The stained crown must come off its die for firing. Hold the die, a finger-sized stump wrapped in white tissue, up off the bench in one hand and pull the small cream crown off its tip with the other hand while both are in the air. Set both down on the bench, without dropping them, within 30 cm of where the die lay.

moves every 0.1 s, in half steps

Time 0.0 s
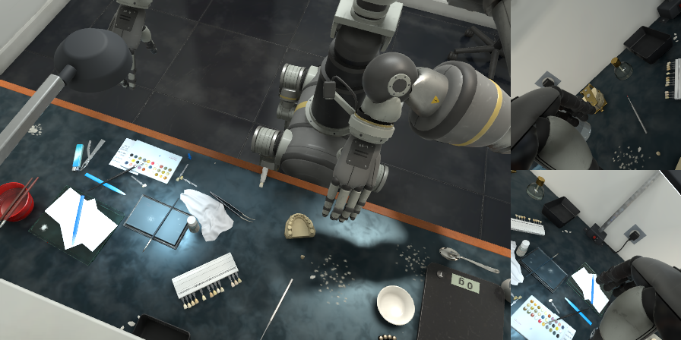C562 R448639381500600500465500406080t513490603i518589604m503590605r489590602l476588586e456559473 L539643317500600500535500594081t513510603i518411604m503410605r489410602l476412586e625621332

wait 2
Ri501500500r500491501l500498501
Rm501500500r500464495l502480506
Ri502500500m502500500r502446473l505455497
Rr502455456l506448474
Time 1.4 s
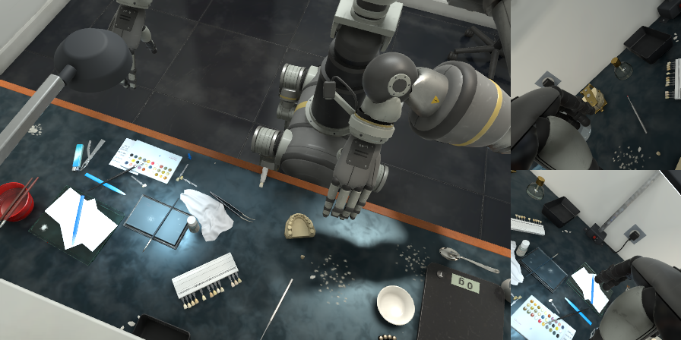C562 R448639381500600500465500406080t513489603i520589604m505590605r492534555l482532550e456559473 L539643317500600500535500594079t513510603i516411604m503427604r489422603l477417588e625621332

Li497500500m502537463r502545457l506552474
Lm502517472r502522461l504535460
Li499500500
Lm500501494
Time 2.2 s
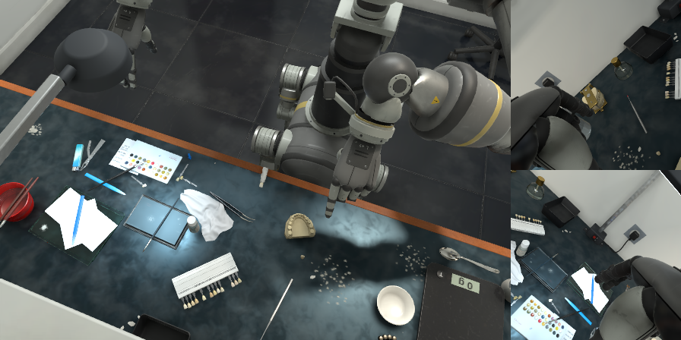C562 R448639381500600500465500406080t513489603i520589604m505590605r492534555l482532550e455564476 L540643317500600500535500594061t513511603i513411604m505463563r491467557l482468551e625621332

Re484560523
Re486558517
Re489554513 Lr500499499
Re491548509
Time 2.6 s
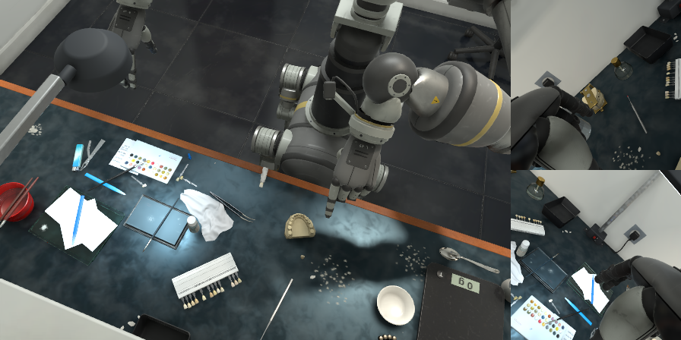C562 R448639381500600500465500406080t513489603i520589604m505590605r492534555l482532550e452576480 L539643317500600500535500594061t513511603i513411604m505463563r491467556l482468550e625621333

Re493542507
Re495536506
Re495532506
Re496532502
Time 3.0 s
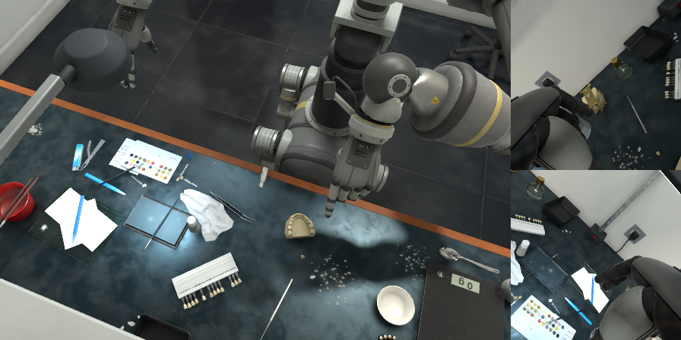C562 R448639381500600500465500406080t513489603i520589604m505590605r492534555l482532550e450584482 L539643317500600500535500594061t513511603i513411604m505463563r491466556l482468550e625621332

Re496530500
Re498526502
Re498524500
hold
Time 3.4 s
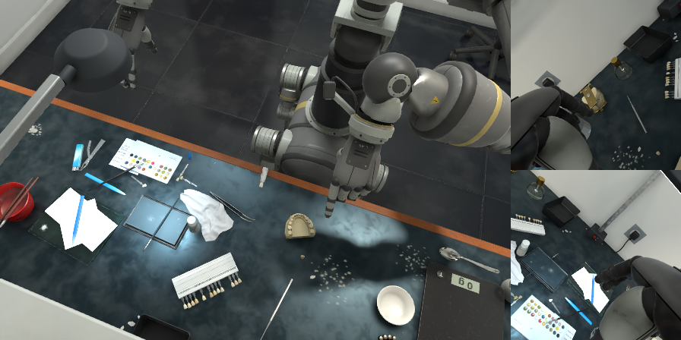C562 R448639381500600500465500406080t513489603i520589604m505590605r492534555l482532550e450591482 L539643317500600500535500594061t513511603i513411604m505463563r491466556l482468550e625621333

Re500516504
Re498526498
hold
Re498520498
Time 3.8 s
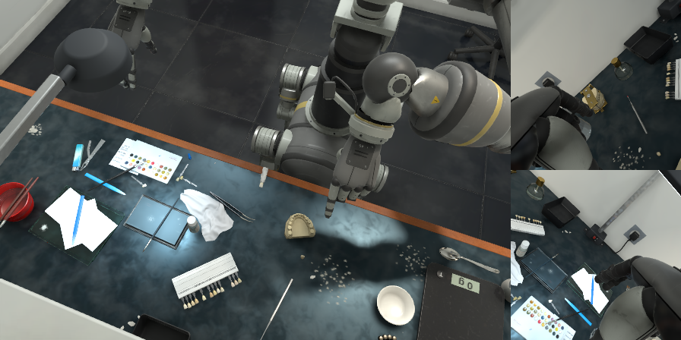C562 R448639381500600500465500406080t513489603i520589604m505590605r492534555l482532550e450594482 L539643317500600500535500594061t513511603i513411604m505463563r491466556l482468550e625620333

hold
Re500516502
Re500518502
Re498522498
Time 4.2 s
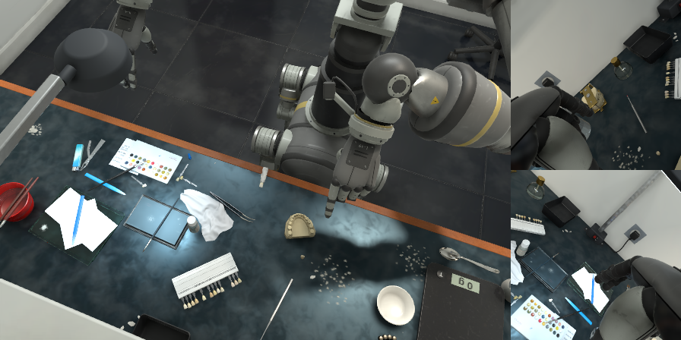C562 R448639381500600500465500406080t513489603i520589604m505590605r492534555l482532550e450598482 L539643317500600500535500594061t513511603i513411604m505463563r491466556l482468550e625621332

hold
Ri500498501e498516500
R511512495500508500500t500503501i500494501m500496500 L500508500502502504500t500496501i500503501
R525522488500518500500t500507501i500490501m500493500 L500516500505506511500t500493501i500507501
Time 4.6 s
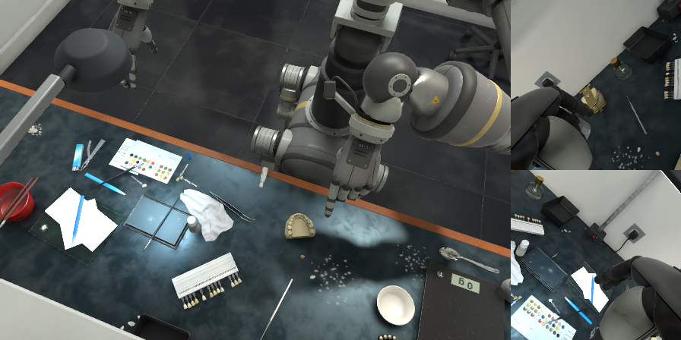C562 R449640381500600500463500407080t513490603i520587605m505589605r492534555l482532550e449602481 L539643317499600500536500593060t513510603i513412604m505463563r491466556l482468550e625622332

R548538482502532500500t500510501i500489500m500490500 L504526502506512517500t500490501i500510501
R569552476500546500500t500511501i500489500m500489500 L505536507510516523500t500489500i500510500
R577562469500552500500t500511500i500490500m500489500 L506544505513516527500t500489500i500510500
R579562469500554500500t500511500i500489500m500489500e470480367 L504546504515518530500t500489500i500510500
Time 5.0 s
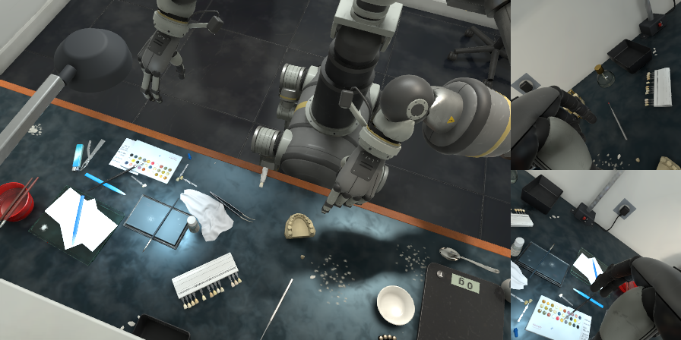C562 R460649377500600501440501420063t513501605i520574605m505578605r492534555l482532550e444599467 L540649318486599507544500590043t513499604i513423605m505463563r491466556l482468550e635629336

R581560469498556500500t500510500i500496500m500489500 L503544506515518528500t500489500i500511500
R581556469498556502500t500504500i500496500m500495500 L506542505515518528500t500489500i500511500
R581562469500556500500t500503500i500498500m500495500 L504546502517518528500t500497500i500503500l500499500
R579562467500556498500t500503500m500498500 L502546502520518526500t500493499i500507499m500500498r500500498l500499499
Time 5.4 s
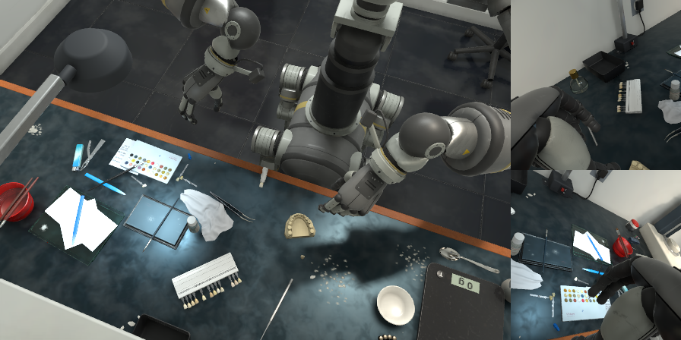C562 R480664369499600500410500456043t513510605i520566606m505567605r492534555l482532550e443599430 L540660320466591524557500582023t513486604i513436605m505463563r491466556l482468550e645635343

R581562471500554498500i500498500m500498500e552542350 L504546504520518524500t500502500i500501500m500500499r500501500l501500500
R579562471500554500500t500509499i500495499m500495499r500500498l501501498e563552367 L504544504520518524500t500498500i500503500
R577564471500556500500t500501500i501500500m500499500r500499500l500501500e569564390 L504546502520516524500i500500501m500500501r500500501
R575568471500556500500i500501500m500501500r500500501e573572410 L502548500522516524500t500492499i500507499m500500499r500499499l500500499
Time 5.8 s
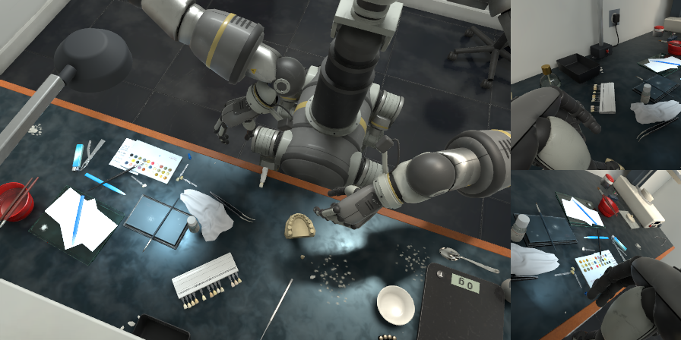C562 R495676364500600500400500490034t513516604i520563605m505563605r492534555l482533549e456611401 L540668321456580540567499574021t513485604i513438605m505463562r492467555l482468550e650639348

R567568474500552500500r500500501l500500501e570570434 L500544500520516522500t500499500i500501500m500500501r500499500l500499500
R554568479498546500500e560572459 L502538502518516520500t500498500i500503500
R535558487498532500500e542564484 L500530504515512515500t500501501i500497501r500500501l500500501
R519542494500516500500e524546498 L500522504511508509500
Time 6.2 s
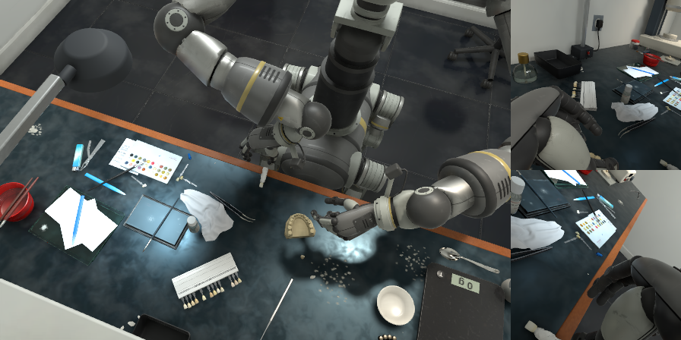C562 R509692358500600500404500529039t513514605i520565605m505565605r492534556l482533550e469626391 L540678322450564558576500565017t513481604i513441605m505463562r492466555l482467550e647646351

R506524499 L500510502506504505500
L500504500502502502500
R500502500 L500500500
hold
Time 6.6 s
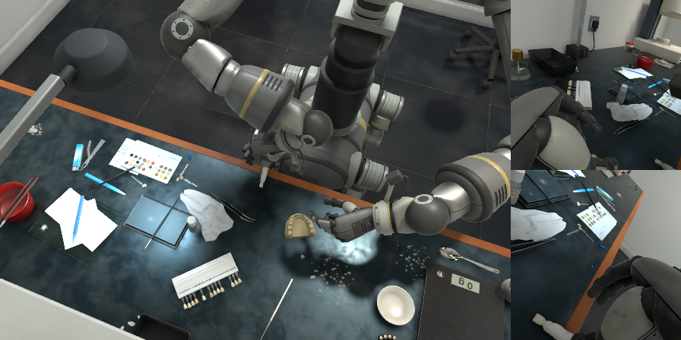C562 R510695358500600500405500531039t513513605i520565605m505565605r492534556l482533550e471629391 L540679322450561561577500564018t513482605i513439606m505463563r492466556l482467551e646647352

Rt500501500
R504506498498498498500t500505500i500496500m500496500
R508518499498496496500t500506500i500495500m500495500
R510528499498492496500t500506500i500495500m500495500
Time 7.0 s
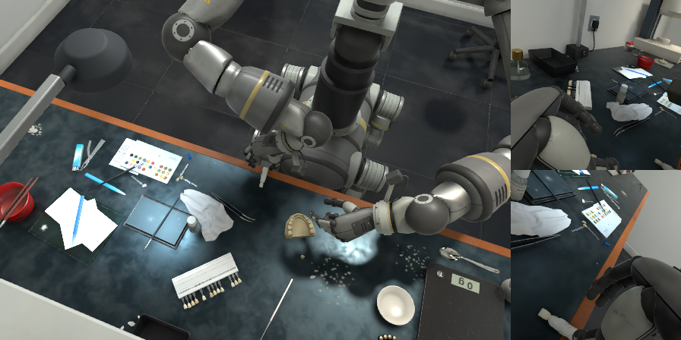C562 R511698358502600499404502529031t513518605i520561605m505562605r492534556l482533550e471630391 L540679322450561561577500564018t513482605i513439606m505463563r492466556l482467551e646647352

R510536499498490496500t500505500i500495500m500495500
R508538499498492496500t500505500i500495500m500495500
R504534500t500505500i500495500m500495500
R500526500t500505500i500495500m500495500
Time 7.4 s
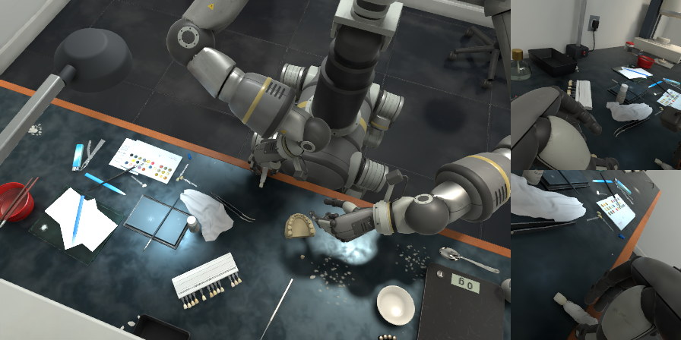C562 R513706358504600499403504525019t513523605i520555605m505556605r492534556l482533550e473633392 L540679322450562561577500564018t513482605i513439606m505463563r492466556l482467551e646647352

R500520500t500505500i500495500m500495500
R500510500t500505500i500495500m500495500
Rt500505500i500495500m500495500
Rt500506500i500495500m500495500
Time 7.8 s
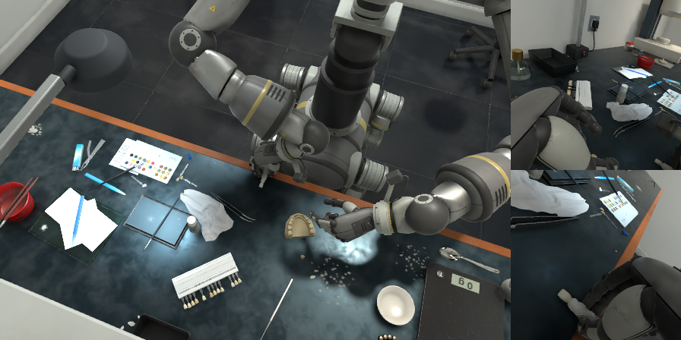C562 R513707358504600499403504525010t513528605i520550606m505551606r492534556l482533550e473635392 L540679322450562561577500564018t513482605i513439606m505463563r492466556l482467551e646647352

Rt500504498i500498499m500498499
Rt501511496i499496498m500496498r500500498l500500499
Rt501517493i499493497m500494496l500500498
Rt501518493m500492496r500500497l501500498
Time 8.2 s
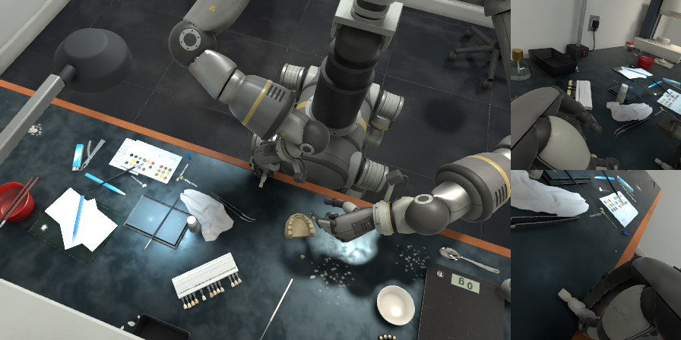C562 R513708358504600499403504525008t513530604i520550605m506551605r492534554l482533549e473635392 L540679322450562561577500564018t513482605i513439606m505463563r492466556l482467551e646647352

Ri499491497l501500498
Rt501516494m499491496r500500498l501500498
R500496500r500500498
R500490500t502516494i498492497r500500498l500500498
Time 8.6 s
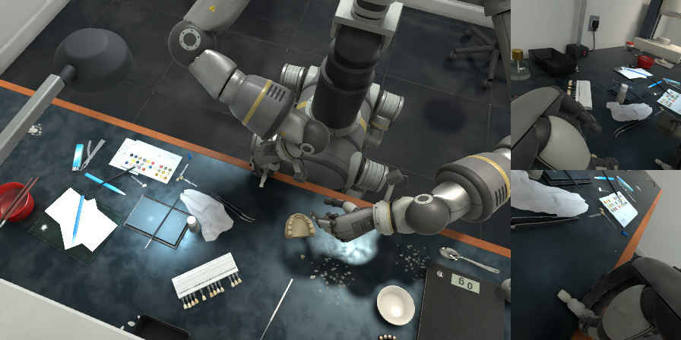C562 R513707358504600499403504525008t513530604i521549605m506551605r492534551l483533547e473635392 L540679322450562561577500564018t513482605i513439606m505463563r492466556l482467551e646647352

R500482500500498500500 L491502505e497496494
R500478500498494502500r500500498l500500498 L477502514
R496474500488482503500e484476500 L462500521
R494468501478466504500e473468506 L451500528
